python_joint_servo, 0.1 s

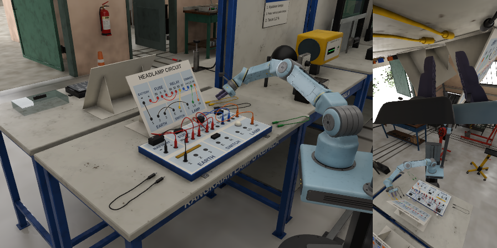R joints 62 73 28 47 14 68 62, 629 -480 16, 73 38 -57, -46 89 1, 27. Torso joints 515. Base. Camera 335 1231 666, 24 -87 -43, -96 -27 0
arm.servo_j([1.080, 1.277, 0.494, 0.823, 0.248, 1.184, 1.087])
arm.gripper.move(0.027)
torso.move(0.515)
base.move(0.000, 0.000, 0.000)

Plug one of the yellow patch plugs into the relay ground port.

arm.servo_j([1.064, 1.280, 0.495, 0.831, 0.260, 1.159, 1.095])
